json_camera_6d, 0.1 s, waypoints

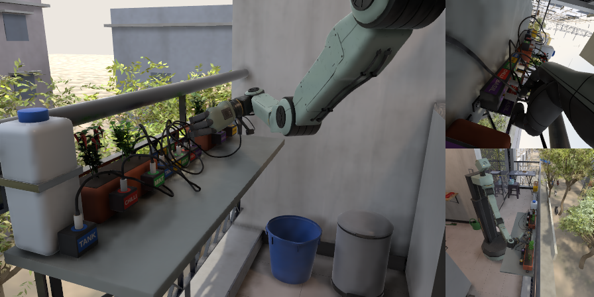R -111 -48 1183, -91 33 26, -19 21 -96, 4, tips 22 40 129, 24 74 131, 8 53 90, -13 48 80. Base. Camera 371, 0 -96 -28
{"arm": {"position": [-0.111, -0.048, 1.183], "rotation": [0.372, 0.920, 0.126, -0.193, 0.210, -0.958], "gripper": 0.004, "thumb": [0.022, 0.040, 0.129], "index": [0.024, 0.074, 0.131], "middle": [0.008, 0.053, 0.090], "ring": [-0.013, 0.048, 0.080]}, "base": [0.000, 0.000, 0.000]}

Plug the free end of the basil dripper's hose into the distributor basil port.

{"arm": {"position": [-0.112, -0.047, 1.183], "rotation": [0.372, 0.920, 0.126, -0.194, 0.210, -0.958], "gripper": 0.000, "thumb": [0.023, 0.046, 0.129], "index": [0.025, 0.065, 0.131], "middle": [0.008, 0.052, 0.089], "ring": [-0.013, 0.048, 0.080]}, "base": [0.000, 0.000, -0.001]}
